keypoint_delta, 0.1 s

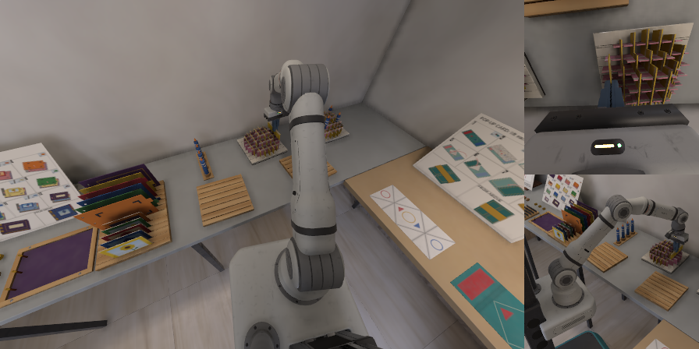R 68 574 739, 0 100 0, -89 0 -46, 1. Camera 1482, 0 79 61, 100 0 0

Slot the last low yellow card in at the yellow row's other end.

R500508499496501498504501502
